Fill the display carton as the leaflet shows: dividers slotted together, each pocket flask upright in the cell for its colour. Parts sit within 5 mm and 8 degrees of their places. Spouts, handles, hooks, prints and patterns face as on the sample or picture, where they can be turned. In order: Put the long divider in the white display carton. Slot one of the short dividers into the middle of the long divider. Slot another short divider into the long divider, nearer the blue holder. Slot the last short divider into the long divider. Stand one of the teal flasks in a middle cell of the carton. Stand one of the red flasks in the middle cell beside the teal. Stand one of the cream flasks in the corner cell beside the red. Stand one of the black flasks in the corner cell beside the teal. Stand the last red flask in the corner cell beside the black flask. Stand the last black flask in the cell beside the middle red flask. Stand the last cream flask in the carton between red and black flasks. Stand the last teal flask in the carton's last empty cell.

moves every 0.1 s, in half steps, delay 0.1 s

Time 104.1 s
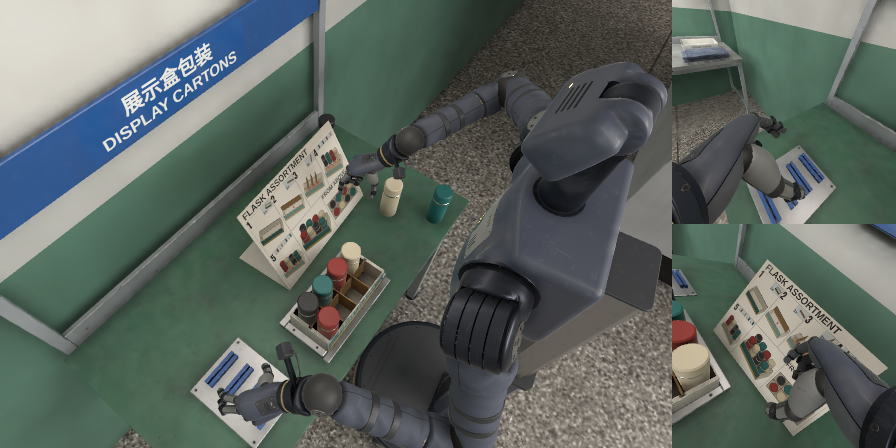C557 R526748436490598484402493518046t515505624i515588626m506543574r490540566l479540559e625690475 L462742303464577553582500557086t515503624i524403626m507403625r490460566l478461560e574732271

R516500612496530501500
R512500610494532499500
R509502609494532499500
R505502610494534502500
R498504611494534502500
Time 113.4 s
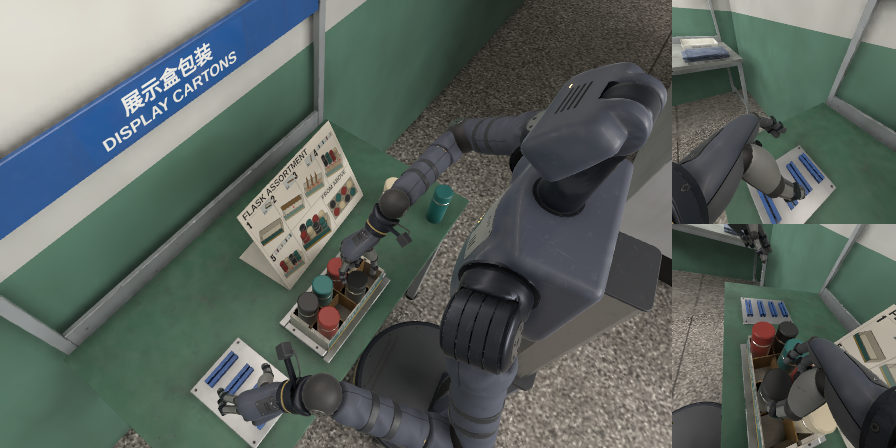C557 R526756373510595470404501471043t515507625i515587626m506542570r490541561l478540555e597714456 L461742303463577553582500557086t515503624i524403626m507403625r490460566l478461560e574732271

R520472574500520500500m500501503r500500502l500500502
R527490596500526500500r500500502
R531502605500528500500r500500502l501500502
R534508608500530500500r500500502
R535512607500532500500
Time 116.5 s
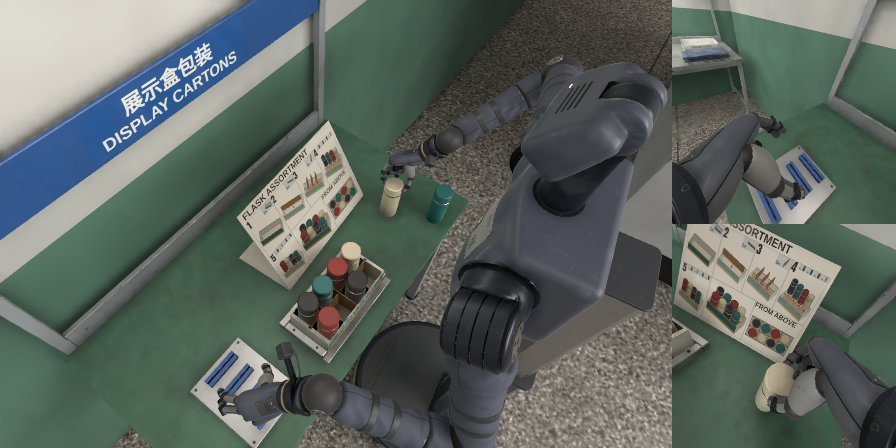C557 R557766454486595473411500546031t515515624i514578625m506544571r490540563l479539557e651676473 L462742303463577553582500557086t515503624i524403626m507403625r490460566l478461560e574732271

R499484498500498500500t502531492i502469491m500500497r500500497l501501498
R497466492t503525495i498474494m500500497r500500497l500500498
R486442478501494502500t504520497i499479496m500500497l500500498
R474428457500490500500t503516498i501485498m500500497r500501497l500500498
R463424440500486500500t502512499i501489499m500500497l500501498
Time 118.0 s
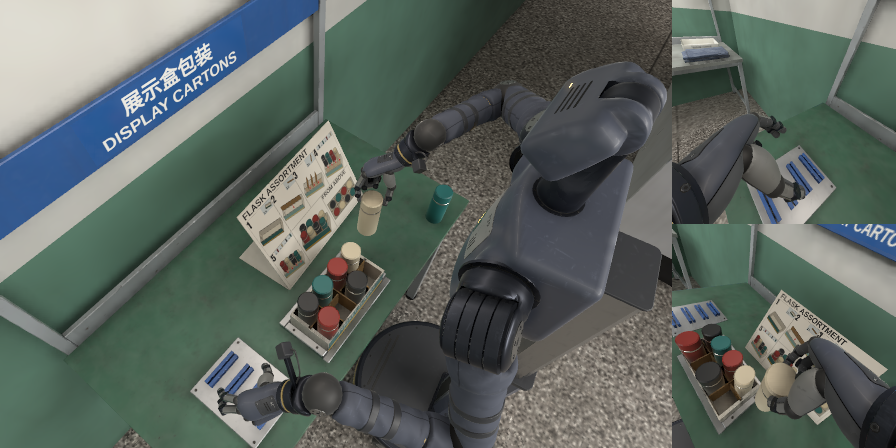C557 R533727410495595470401500516033t515514625i515578625m506545563r490543556l478542551e620697472 L461742303463577553582500557086t515503624i524403626m507403625r490460566l478461560e574732271

R465470400498484501500t501520497
R468476398500484500500t501521496i501480496
R470482397500484500500
R470490394500482500500
R471498395500484500500
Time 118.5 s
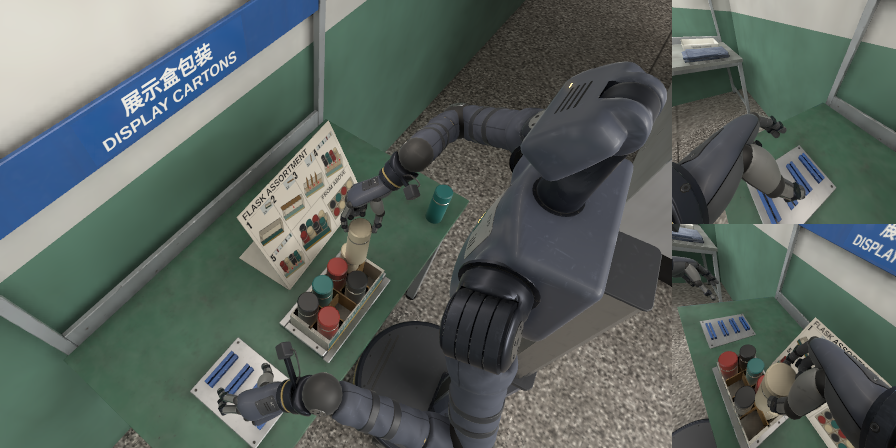C557 R524719383500595469400500500033t515514624i514578625m506546562r490543556l478542551e589706460 L461742303463577553582500557086t515503624i524403626m507403625r490460566l478461560e574732271

R476510407498486501500
R481526424498488501500
R489546453498490501500t501520497i503481497
R496562478e519528485
R500570497500498500500e533530494
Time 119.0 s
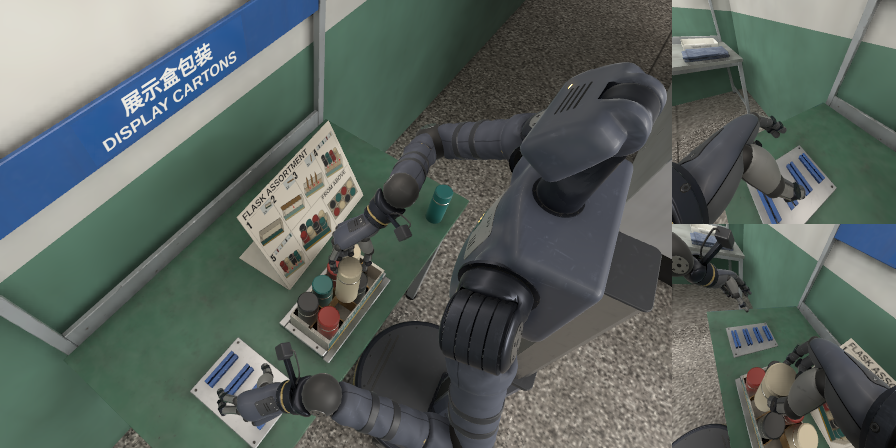C557 R518725360504595469401500487033t515514624i514578625m506546562r490543556l478542551e574710446 L461742302464577553582500557086t515503624i524403626m507403625r490460566l478461560e574732271

R501566502
R501554502
R500542500t501521496i502480496
R500526500
R500516500
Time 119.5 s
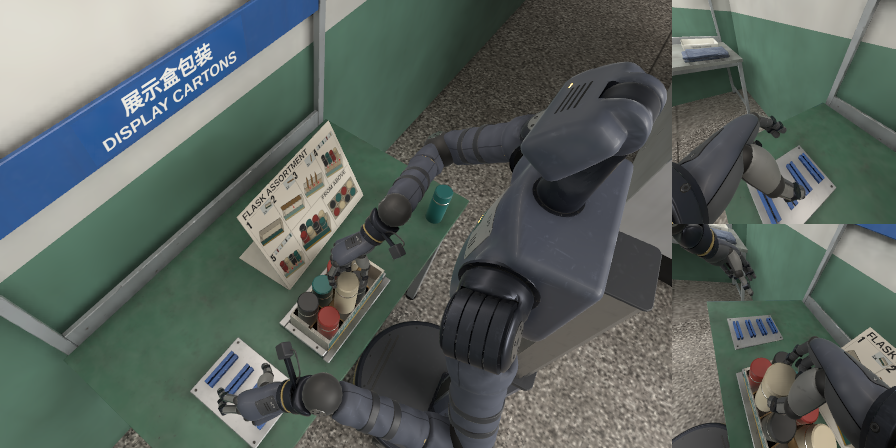C557 R518741360504595469401500486033t515514624i515578625m506546562r490543556l478542551e581716445 L461742303463577553582500557086t515503624i524403626m507403625r490460566l478461560e574732271

hold
hold
hold
R495508504
R492520506
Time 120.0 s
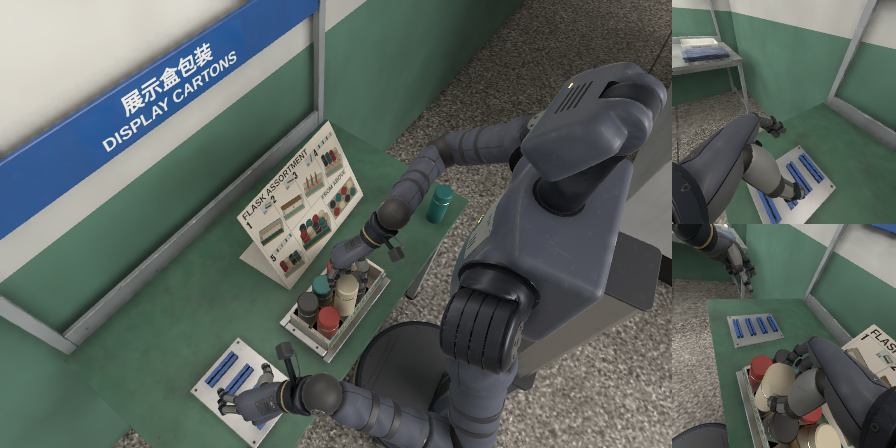C557 R517743360504595469401500486033t515514624i515578625m506546562r490543556l478542551e582717445 L461742303464577553582500557086t515503624i524403626m507403625r490460566l478461560e574732271

R497532505
R500540503
R502552499501500502500
R502558499e524520489
R502558499
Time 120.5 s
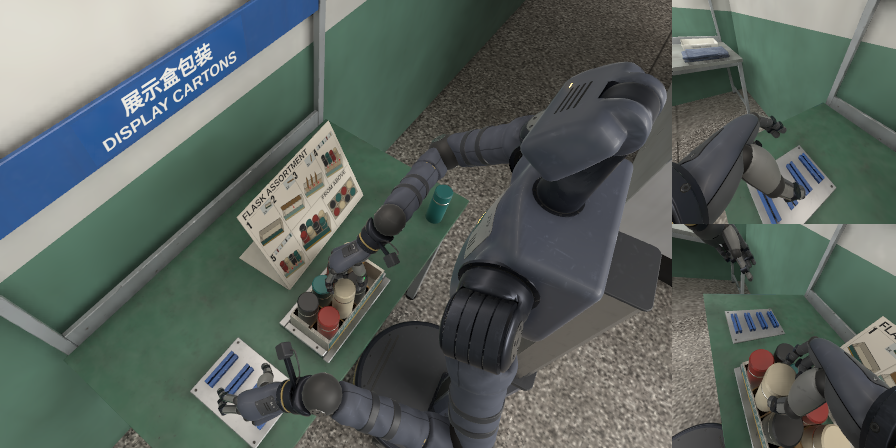C557 R516753360504595470401500486033t515514624i515578625m506546562r490543556l478542551e585719444 L461742303464577553582500557086t515503624i524403626m507403625r490460566l478461560e574732271

R500550500
R500534500
R500520500
R500510500
hold
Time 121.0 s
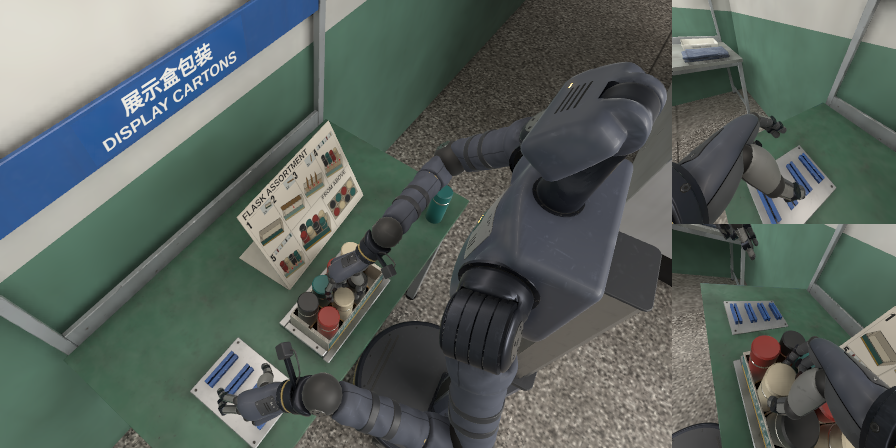C557 R516764360504595470401499486033t515514624i515578625m506546562r490543556l478542551e589722442 L461742303464577553582500557086t515503624i524403626m507403625r490460566l478461560e574732271

hold
Rt501516498i501484498
R500498500t500505500i500495500
Rt500499500i500501500
Rt500498500i500502500
Rt500497500i500503500
R500498500t500496500i500503500
R500486500t500495500i500505500m500499505r500498504l501498502
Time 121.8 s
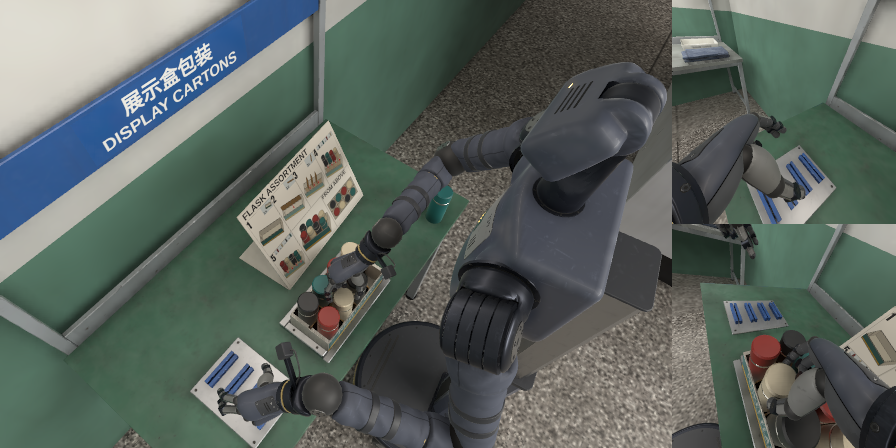C557 R516764360503595470401499486038t515511625i515582626m506546562r490543556l478542551e589722442 L461742303464577553582500557086t515503624i524403626m507403625r490460566l478461560e574732271

R501472502t500497500i500503500m500499506r500499504l500499503
R501454502m500500506r500498507l501498505
R500440500m500500506l500499503
R500428500m500499505r500500503
R500426500m500499504r500500502l500500502
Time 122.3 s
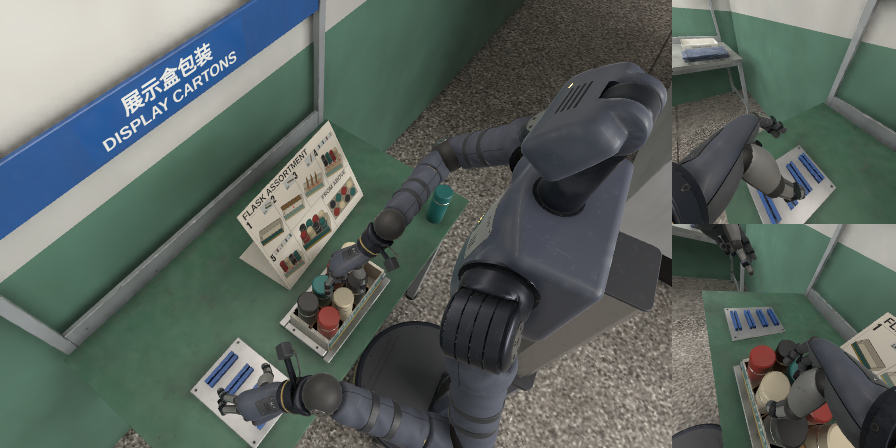C557 R517753360503595470401499487043t515507625i515585626m506544571r490540563l478540556e586720444 L462742303463577553582500557086t515503624i524403626m507403625r490460566l478461560e574732271

R500442500r500500502e481488502
R500462500
R500482500r500500501l501500502
Rr500500501
hold
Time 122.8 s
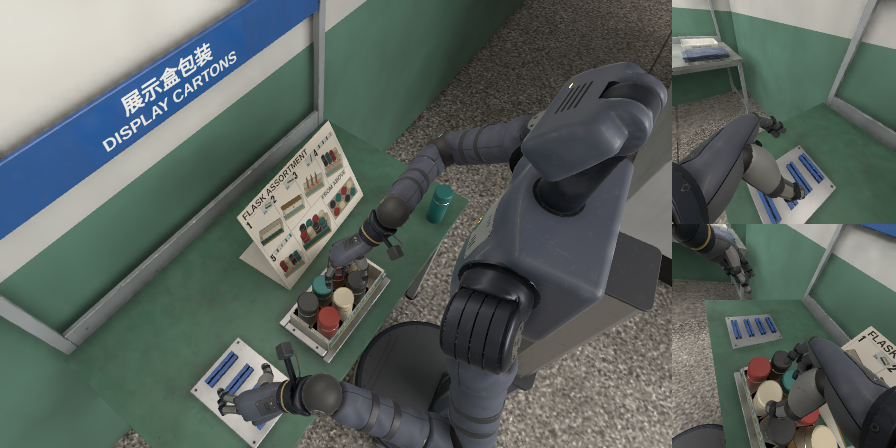C557 R516742360503595470401499486042t515507625i515585626m506544574r490540565l479539559e581716445 L461742303463577553582500557086t515503624i524403626m507403625r490460566l478461560e574732271

R500500500
hold
R502500499499500498500
R503498500498502497500
R504496499495506494500e497494505
R509496498493510491500e492488509
R509494498490512487500e489484511
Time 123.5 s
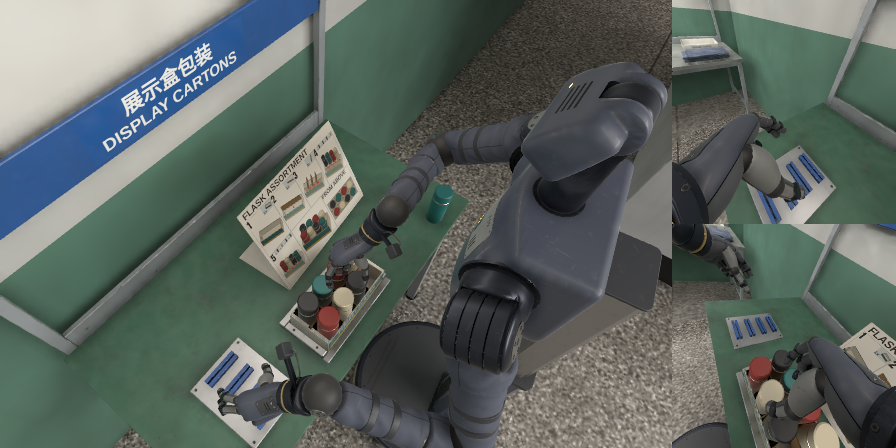C557 R517741360506594467401502489042t515507625i515585626m506544574r490540566l479539559e581716445 L461742303463577553582500557086t515503624i524403626m507403625r490460566l478461560e574732271

R512492499489516483500e486482511
R514490499488518479500e483478514
R517490499487522477500e481474515
R518488501487526474500e481470518
R521486504487530470500e480466516
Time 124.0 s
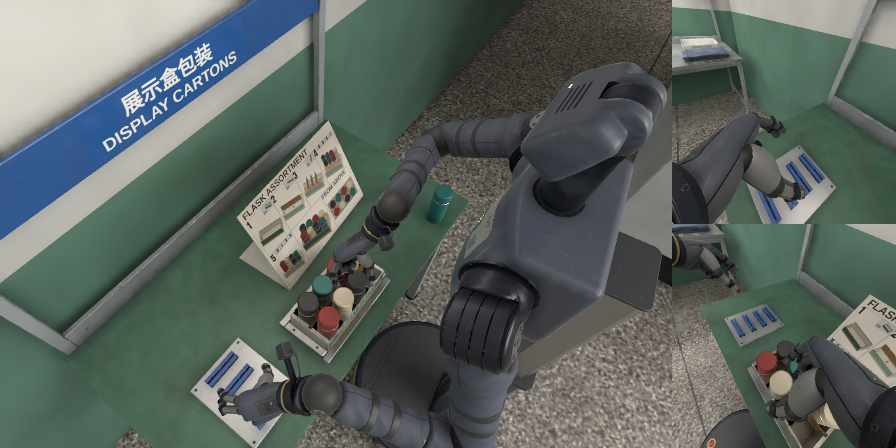C557 R521739359515588455402520506042t515507625i515585626m506544574r490540566l479539559e577710449 L461742303464577553582500557086t515503624i524403626m507403625r490460566l478461560e574732271

R523486507487534467500e479462519
R523486510489536466500e478460520
R525486513493540465500e476456518
R526486517496546462500e475452517
R528488523498550461500e478446520
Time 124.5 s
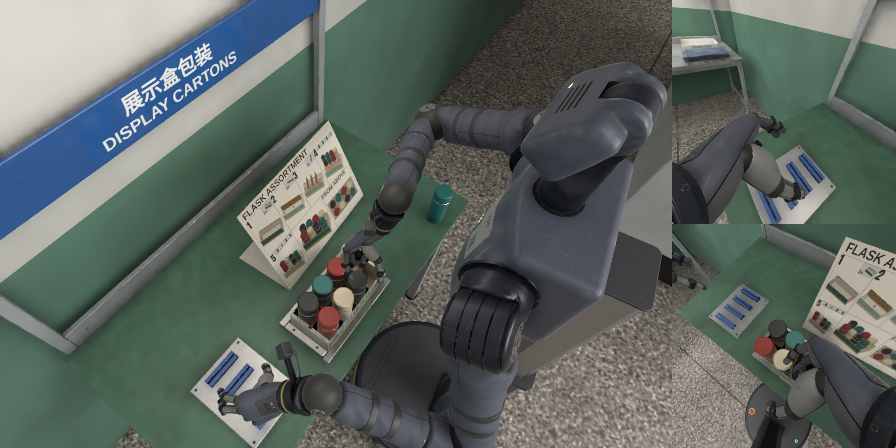C557 R528735361522577440420550534042t515507625i515585626m506544574r490540566l479539559e572700454 L461742303463577553582500557086t515503624i524403626m507403625r490460566l478461560e574732271

R529488528500552462500e480444520
R530486532506556462500e479442519
R532486538510558464500e482442516
R532486544513560465500e485438517
R533484548517564466500e487436515
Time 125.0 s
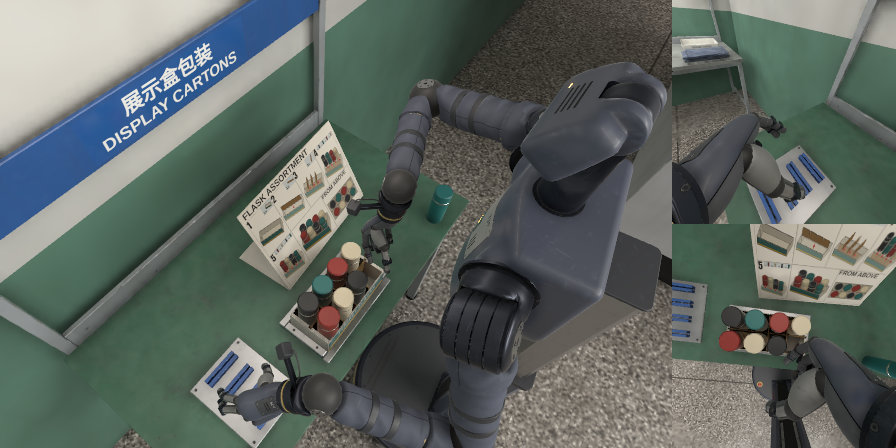C557 R536731370514573433468568566042t515507625i515585626m506544574r490540566l479539559e567686459 L461742303463577553582500557086t515503624i524403626m507403625r490460566l478461560e574732271

R536484553522566470500e489438511
R537482557525564473500e493438511
R538478559529564475500e495440509
R538476559531564478500e496440508
R538474559534562481500e499442508
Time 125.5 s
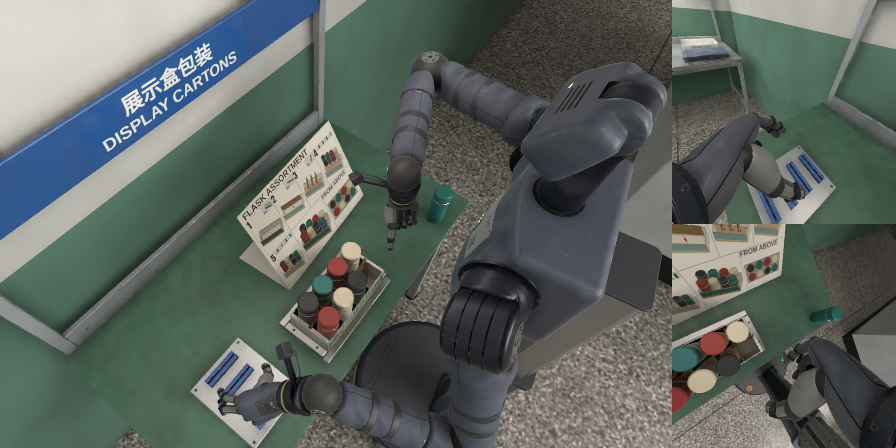C557 R545726385496585447530551580042t515507625i515585626m506544574r490540566l479539559e565669463 L461742303463577553582500557086t515503624i524403626m507403625r490460566l478461560e574732271

R540470560536560484500e502442509
R540468558536558487500e504444505 Le499502498
R539466553535556490500e507450505
R538464549537552492500e505452503
R536464546536546494500e504456499
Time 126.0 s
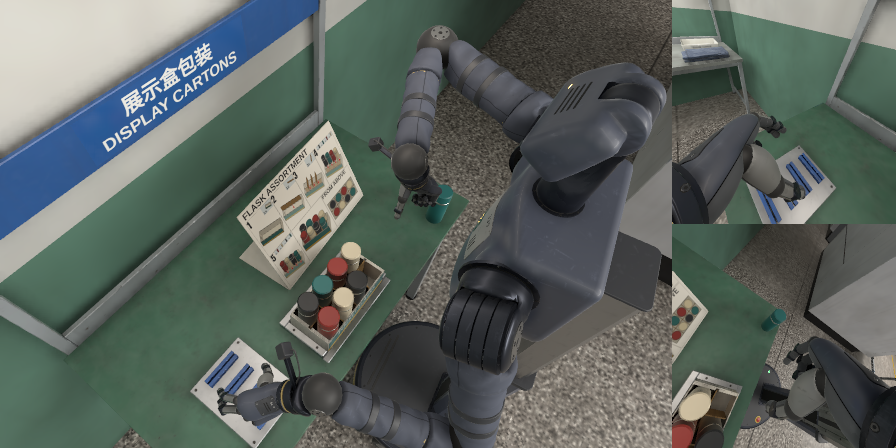C557 R556718402487598482575521562042t515507625i515585626m506544574r490540566l479539559e566654465 L461742303463577553582500557086t515503624i524403626m507403625r490460566l478461560e574732271

R535466541535542496500e507460502
R531466537532538498500e507464499
R529468531529532498500e506466498
R525472526526528497500
R522476521522524498500
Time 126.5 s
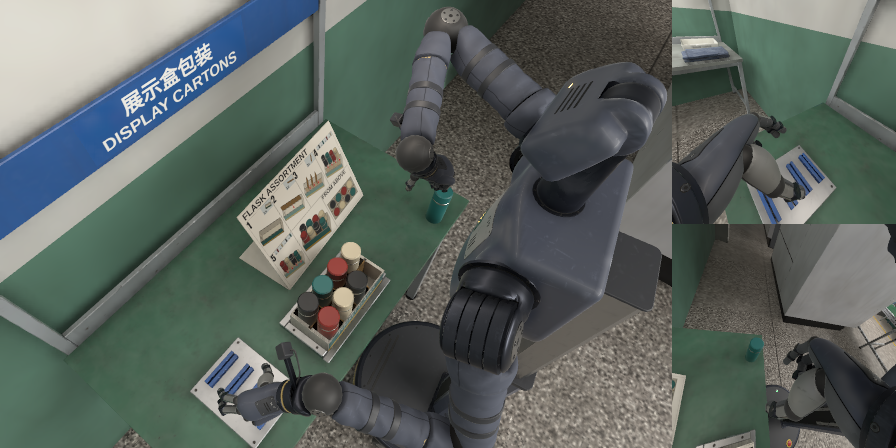C557 R565709413490598516593504535042t515507625i515585626m506544574r490540566l479539559e568643465 L462742303464577553582500557086t515503624i524403626m507403625r490460566l478461560e574732271

R518480516517518499500
R513486513513514500500
R508490507508508501500
R505494503504504499500
hold
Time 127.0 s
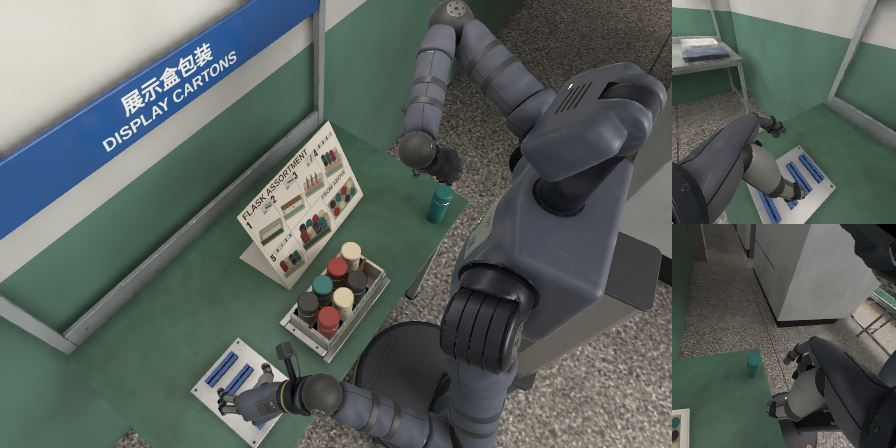C557 R568705417493595530597500523042t515507625i515585626m506544574r490540566l479539559e569638465 L462742303463577553582500557086t515503624i524403626m507403625r490460566l478461560e574732271

hold
R505514506500502500500t500498500i500503500e504492502
R515532516500506500500e513492510
R526552530500512500500e527514525
R535572541500518500500e541540539
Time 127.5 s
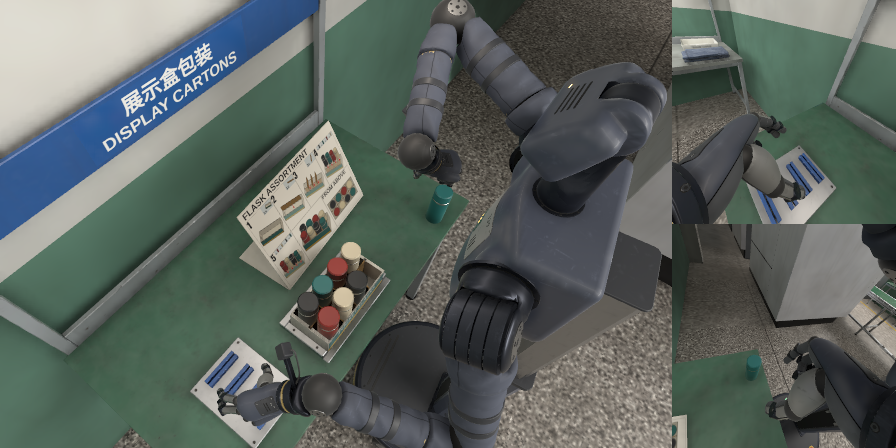C557 R570709420494595531598500519045t515506625i515588626m506544574r490540566l479539559e570637465 L461742302464577553582500557086t515503624i524403626m507403625r490460566l478461560e574732271

R541584546500522500500
R544586550498526501500
R544586550498528501500e578566541
R544588547500530500500e577558536
R544588547500530500500e575552528 Le501498502
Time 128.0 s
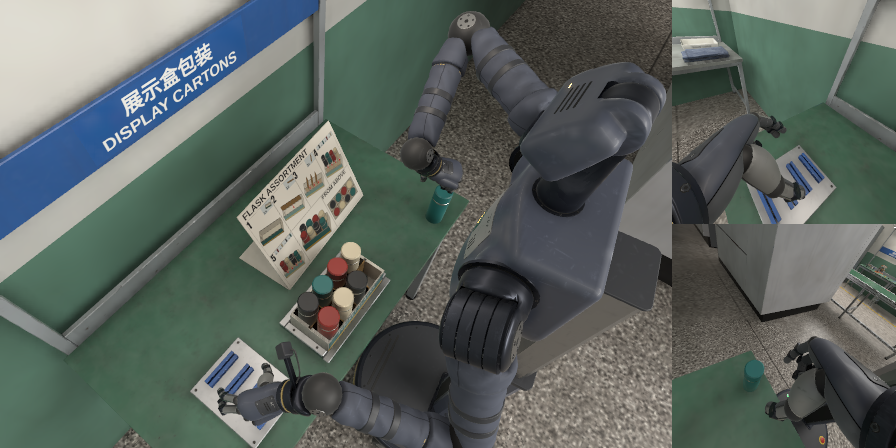C557 R582733433501595531600500496045t515506625i515588626m506544574r490540566l479539559e585652476 L462743303464577553582500557086t515503624i524403626m507403625r490460566l478461560e574732271

R543586548500528500500e577550521
R541584546500524500500e585558517
R537576544501520502500e579554510
R530558535500514500500e561542503
R519538521500508500500
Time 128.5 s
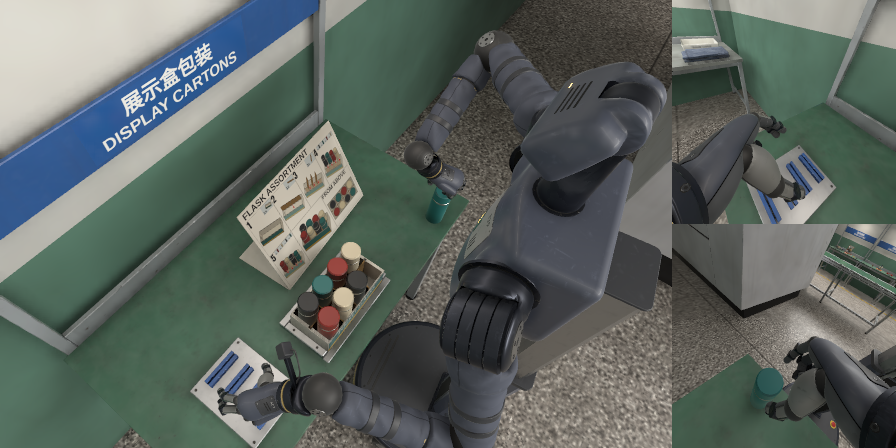C557 R593755445509595530596500473045t515506625i515588626m506544574r490540566l479539559e606666481 L462742303464577553582500557086t515503624i524403626m507403625r490460566l478461560e574732271

R509518508
hold
hold
hold
R500514500
